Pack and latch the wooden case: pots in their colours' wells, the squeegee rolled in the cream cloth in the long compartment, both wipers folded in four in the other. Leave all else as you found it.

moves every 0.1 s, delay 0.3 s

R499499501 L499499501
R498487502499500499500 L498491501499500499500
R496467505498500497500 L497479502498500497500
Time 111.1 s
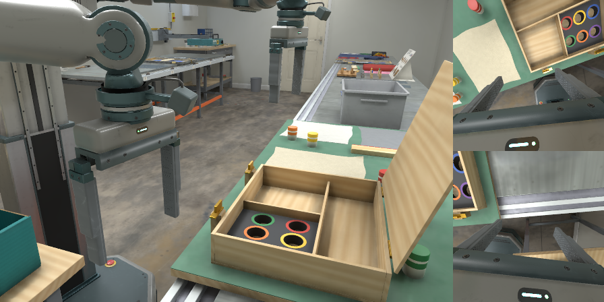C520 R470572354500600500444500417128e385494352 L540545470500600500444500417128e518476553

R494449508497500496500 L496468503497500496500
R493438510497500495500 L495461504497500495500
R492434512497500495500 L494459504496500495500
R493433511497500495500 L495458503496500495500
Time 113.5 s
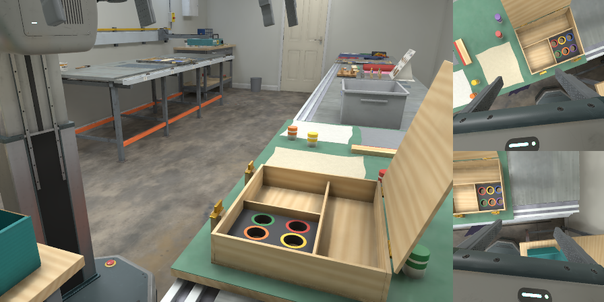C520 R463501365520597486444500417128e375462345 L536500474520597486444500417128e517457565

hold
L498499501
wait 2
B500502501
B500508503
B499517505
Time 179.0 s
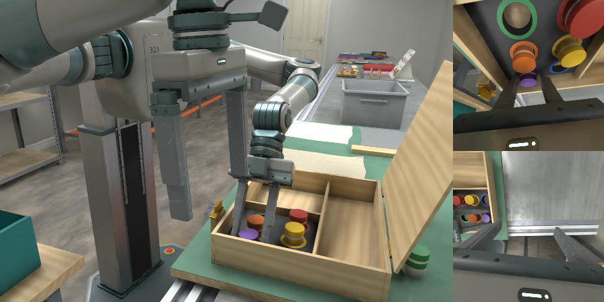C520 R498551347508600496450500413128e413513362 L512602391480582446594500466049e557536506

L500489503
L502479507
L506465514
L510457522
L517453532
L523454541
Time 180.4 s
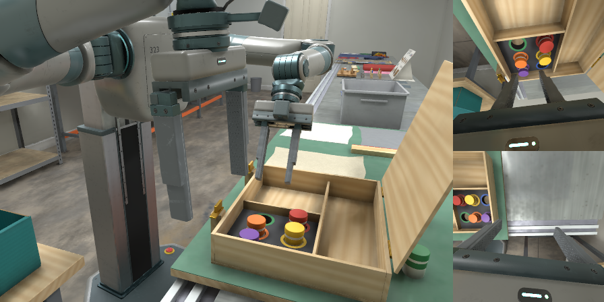C520 R498551347508600496450500413128e413513362 L529577418482579442595499469052e576522539

L547494554494497502500
L548496553495496502503e505509572
Re504501500 L550498552495496501500e501509570
L551500551495496501500e498507569
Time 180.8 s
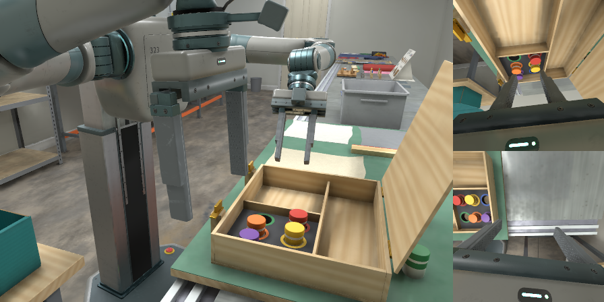C520 R498551347508600496450500413128e413513362 L545573437482574435596499473055e581523562

L554501548494497501500
L555503546494497502500
L558505543494496502500
L559507541494496502500
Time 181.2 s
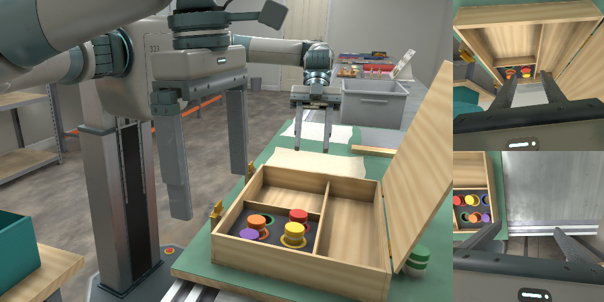C520 R497551347508600496450500413128e413514362 L558573451484571431597499476058e581526584

L561510537494496501500
L563512533494496501500
L565515526494496501500
L566517520494496501500
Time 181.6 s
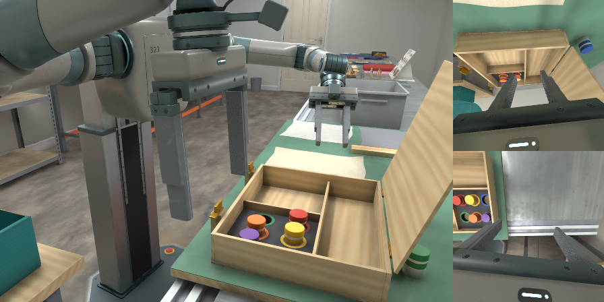C520 R498551347508600496450500413128e414514362 L576575464485566426598500480058e577531600

L566521510494496501500
L565524500495497501500e501523479
L561527487
L556529475
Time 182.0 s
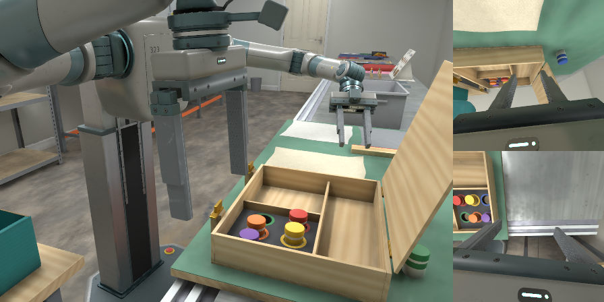C520 R498551347508600496450500413128e414514362 L596579472487561422599500484058e575538605

L546530461499499499500
L535531451
L522529442
L510526439
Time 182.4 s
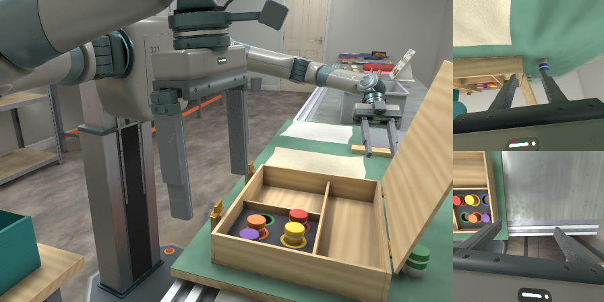C520 R498551347508600496450500413128e414514362 L615588468487558419599501485058e577544591

L502521445
L497515455
L495510464
L495508469
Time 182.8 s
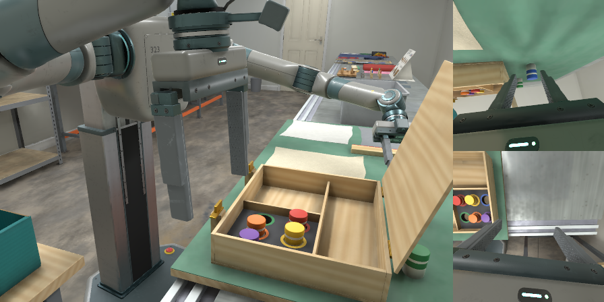C520 R498551347507600496450500413128e413514362 L623597451488557419599501485058e577550570

L495506471
L495506472
L495505474
L495504477
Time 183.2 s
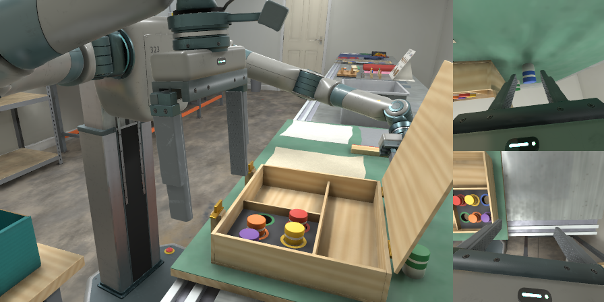C520 R497551347508600496450500413128e413514362 L622601439488557419599500486058e575551558

L496502481
L497500486
L498499492
hold
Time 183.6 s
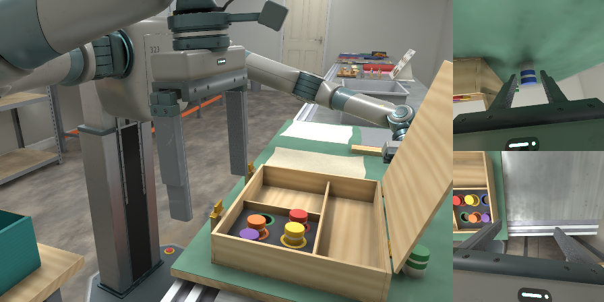C520 R497551347508600496450500413128e413514362 L621603431488558419599500486058e574552550

L499499500
hold
hold
L499499501500500500496
